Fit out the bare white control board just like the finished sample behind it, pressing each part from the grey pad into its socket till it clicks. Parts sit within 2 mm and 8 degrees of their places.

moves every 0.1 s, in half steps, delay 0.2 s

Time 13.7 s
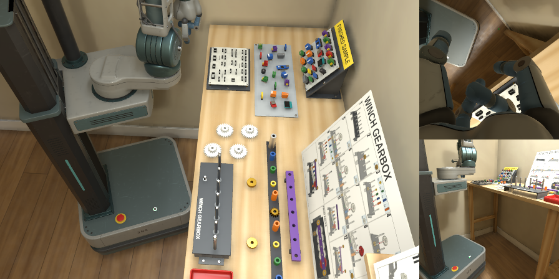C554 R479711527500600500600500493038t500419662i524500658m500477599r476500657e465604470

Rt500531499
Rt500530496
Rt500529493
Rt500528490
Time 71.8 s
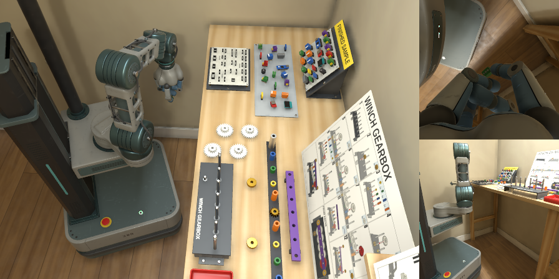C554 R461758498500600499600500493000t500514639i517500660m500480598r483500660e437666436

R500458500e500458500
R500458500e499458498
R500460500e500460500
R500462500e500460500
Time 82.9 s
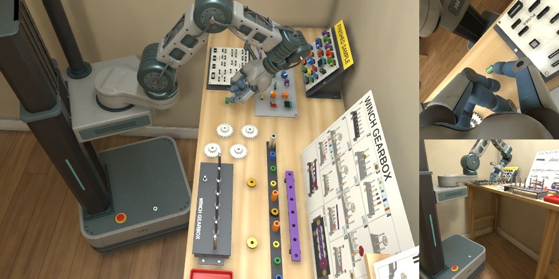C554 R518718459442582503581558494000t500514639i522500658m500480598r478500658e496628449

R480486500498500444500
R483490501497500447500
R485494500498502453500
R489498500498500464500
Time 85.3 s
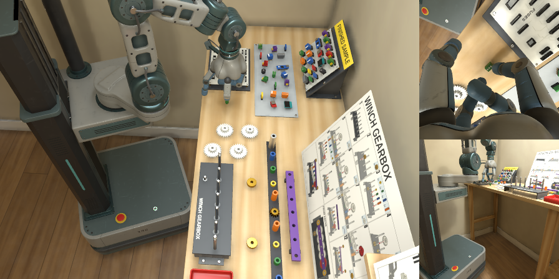C554 R514715459500600500600500492042t500415661i520500658m500477605r480500658e453617439

Rt500476485
Rt500480485
Rt500485487
hold
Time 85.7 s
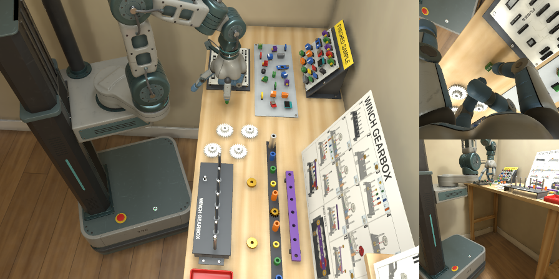C554 R514715459500600500600500492074t500383644i520500658m500477605r480500658e453617439

R500506500
R500516500
R500526500
R500532500
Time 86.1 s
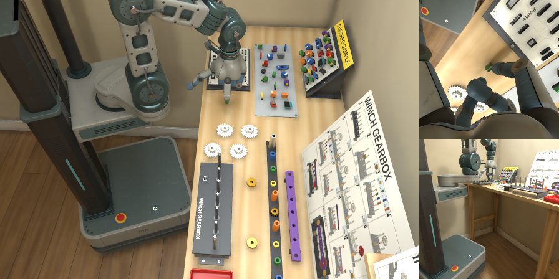C554 R514717459500600500600500492080t500377638i520500658m500477605r480500658e454617439

R500530500
R500522500
R500512500
hold
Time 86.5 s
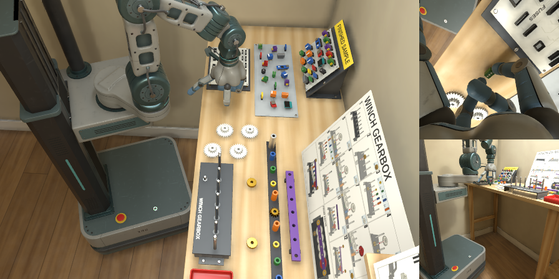C554 R514723459500600500600500492080t500377638i520500658m500477605r480500658e458617441

hold
hold
Ri486500494r514500494
Ri485500493r515500493
Ri485500492r515500492
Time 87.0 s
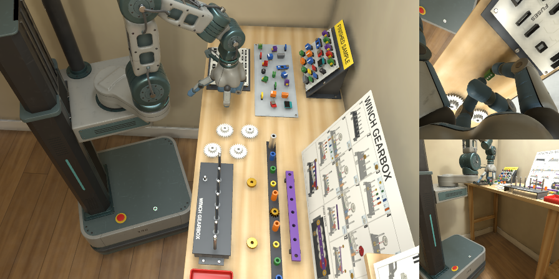C554 R514724459500600500600500492080t500377638i518500657m500477605r482500657e458617441

Ri485500492r515500492
hold
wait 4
R500488500
R500476500
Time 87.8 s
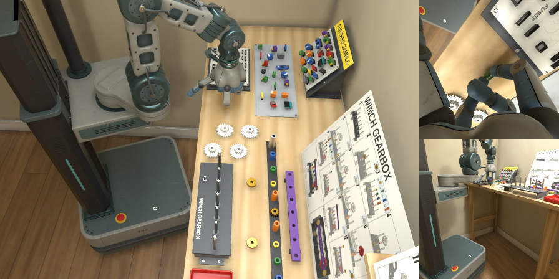C554 R514724459500600500600500492080t500377638i516500656m500477605r485500656e458617441

R499464503
R499458507
R495460524
R489468541e491500495
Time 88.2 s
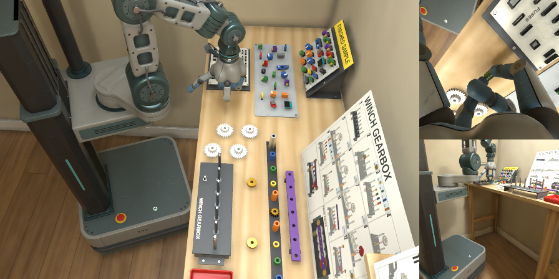C554 R514717460500600500600500492080t500377638i516500656m500477605r485500656e454617440

R483480563
R478490578
R478496592500498500500
R475500595
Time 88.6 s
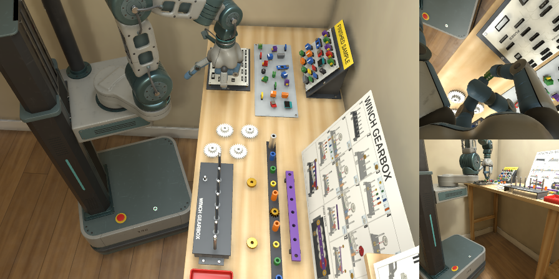C554 R510712473500600500600500492080t500377638i516500656m500477605r485500656e453617440

R475502591
R477502585503498501500
R482502570
R485504552
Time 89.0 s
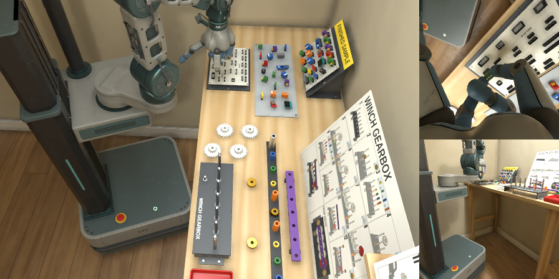C554 R505712492500600499600500493080t500377638i516500656m500477605r485500656e458617447

R491512530
R498520512
R500520500
R500518500
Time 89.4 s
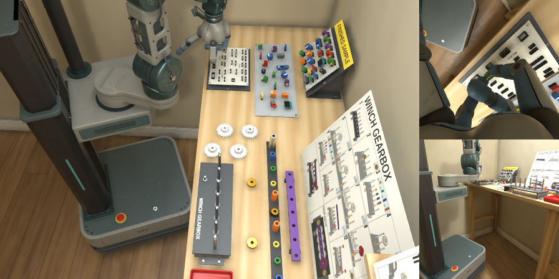C554 R503714500500600500600500493080t500377638i516500656m500477605r485500656e461617452

R500510500
hold
hold
R499504498
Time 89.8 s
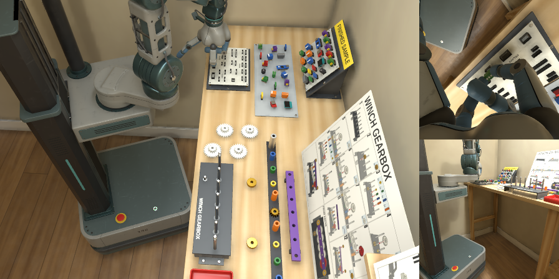C554 R503717500500600500600500493080t500377638i516500656m500477605r485500656e461617453

R500510500
R500514500
R500516500
R500514500
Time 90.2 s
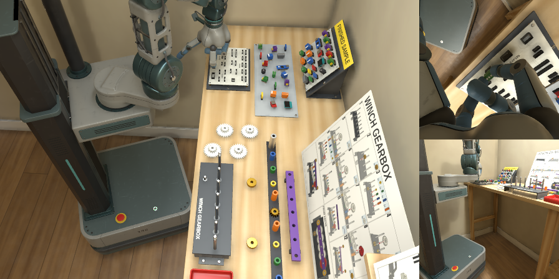C554 R503719500500600500600500493080t500377638i516500656m500477605r485500656e462617453

R500512500
R500516500
R500516500
hold
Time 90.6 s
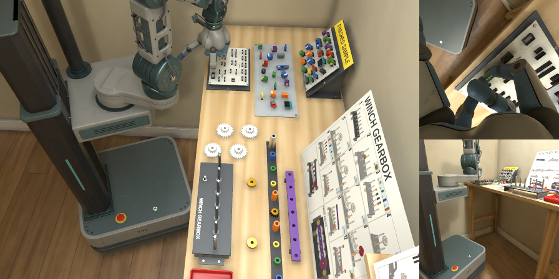C554 R503720500500600501600500493080t500377638i515500655m500477605r485500655e463616454

hold
R499504498
R499498498
R499498498
hold
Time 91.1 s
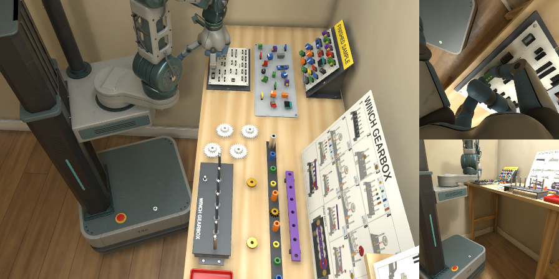C554 R503720500500600501600500493080t500377638i515500655m500477605r484500656e462617454

hold
Ri507500500r493500500
hold
Ri507500499r493500499
Rr496500500
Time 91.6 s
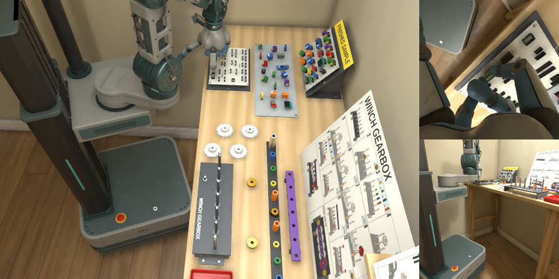C554 R503720500500600500600500493080t500377638i519500655m500477605r481500655e462617454

Ri500500501r500500501
Ri498500502r502500502
Ri497500502
hold
Ri499500501
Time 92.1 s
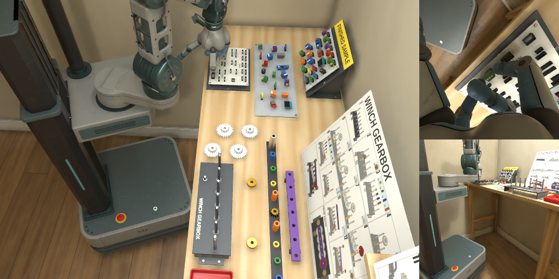C554 R503720500500600500600500493080t500377638i521500656m500477605r479500657e462617454

hold
hold
R500488500
R500476500
R500468500
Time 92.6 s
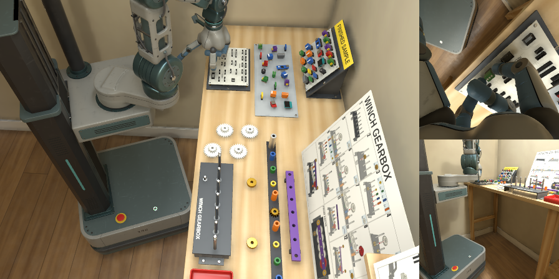C554 R503720500500600500600500493080t500377638i520500658m500477605r480500657e462617453

R505466502
R523476508
R546488518
R572498528
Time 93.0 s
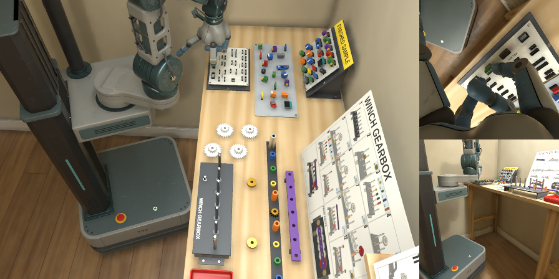C554 R504713500500600501600500493080t500377638i520500658m500477605r480500657e461617452

R594500534
R608500540
R613502542499502498500
R609502539
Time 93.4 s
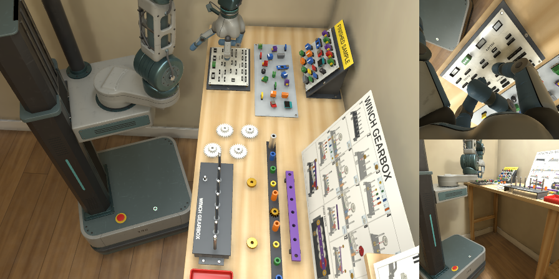C554 R521712506499600500600501493080t500377638i520500658m500477605r480500657e474618465

R597502535
R574502526
R549506519
R524504510
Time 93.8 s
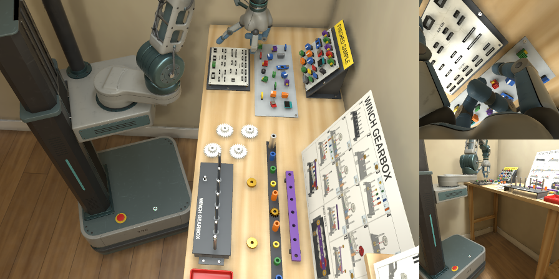C554 R543712514499600500600501492080t500377638i520500658m500477605r480500657e488624476

hold
hold
hold
R500510500
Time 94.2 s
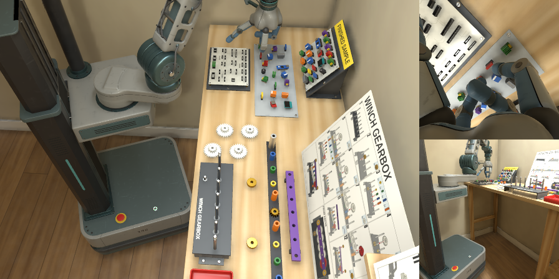C554 R548713516500600500600500492080t500377638i520500658m500477605r480500657e490626478

R500522500500498500500e507510497
R501530502
R500532500
R500526500
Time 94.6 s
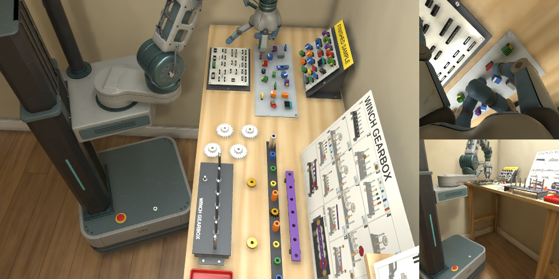C554 R548716516500600500600500493080t500377638i520500658m500477605r480500657e492627478

R500518500
hold
hold
R500500500
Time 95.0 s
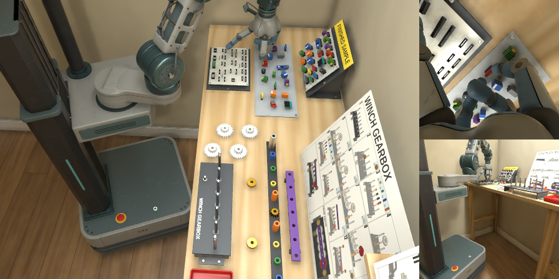C554 R548721516500600500600500493080t500377638i520500658m500477605r480500657e493628478

hold
Ri493500500r507500500
Ri485500493r515500493
Ri485500493r515500493
Ri485500492r515500492
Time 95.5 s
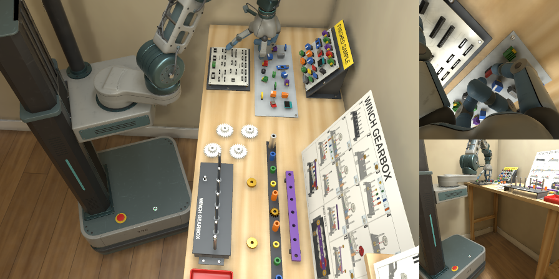C554 R548721516500600500600500493080t500377638i516500657m500477605r484500657e493628478

Ri486500491r514500491
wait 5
R500500500
R500496500
R500492500
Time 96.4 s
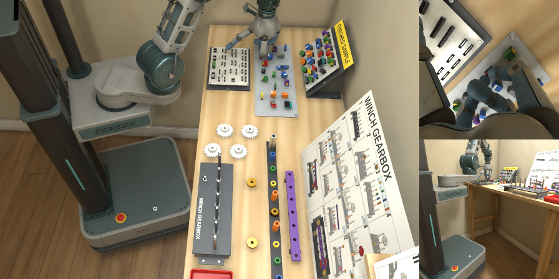C554 R548721516500600500600500493080t500377638i511500654m500477605r490500654e493628478

R500488500
R500482500
R500476500
R500468500
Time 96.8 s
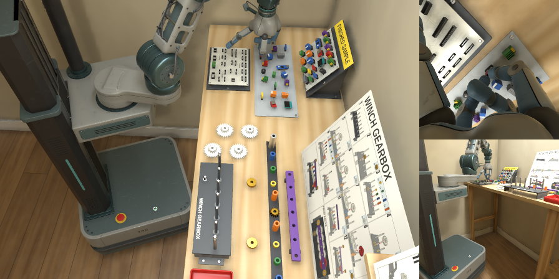C554 R548718516500600500600500493080t500377638i511500654m500477605r490500654e492627478

R497464497
R484468487
R468476476
R449484465
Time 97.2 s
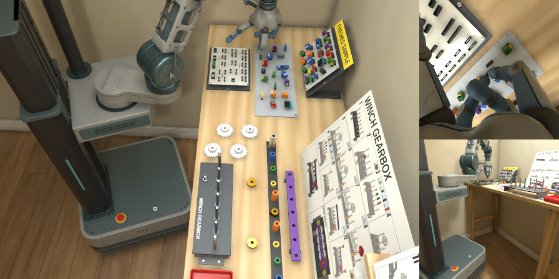C554 R546711515500600500600500493080t500377638i511500654m500477605r490500654e489625476

R434492456
R424496447
R420498442
R420500444
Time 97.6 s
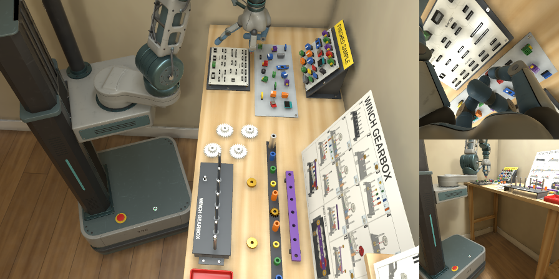C554 R533709506501600500600499493080t500377638i511500654m500477605r490500654e477620466

R424502447
R436504455
R451506466
R473514483
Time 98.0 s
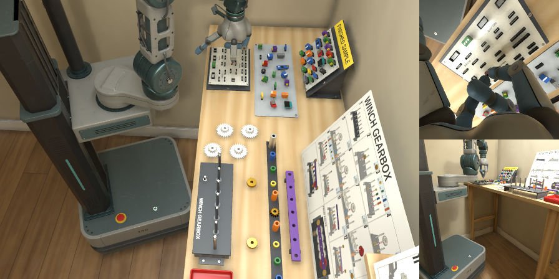C554 R517710495501600500600499493080t500377638i511500654m500477605r490500654e464617453

R491522493
R499522498
R499518498
R500510500
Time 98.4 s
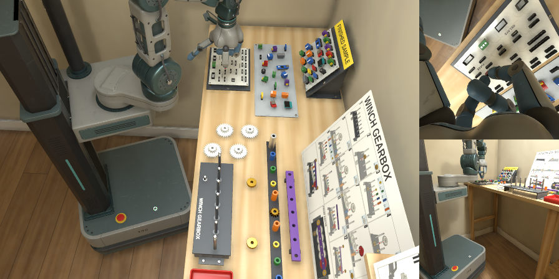C554 R513714492500600500600500493080t500377638i511500654m500477605r490500654e462617452

hold
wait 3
R499502503
hold
hold
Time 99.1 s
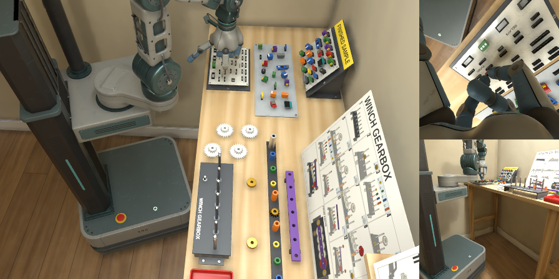C554 R513715492500600500600500493080t500377638i511500654m500477605r490500654e463617452

hold
R502500499500498500500
hold
hold
